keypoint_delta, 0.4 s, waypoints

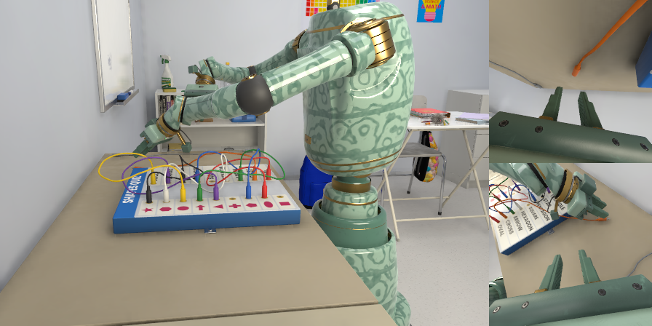R -160 209 1355, -17 71 -68, -97 1 25, 30. L -316 299 1225, -70 66 29, -39 -1 -92, 30. Base. Camera 359, 0 26 97, 100 -1 0

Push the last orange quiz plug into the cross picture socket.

R500500500501500500501500500 L499514495501499508503498506 B500500500
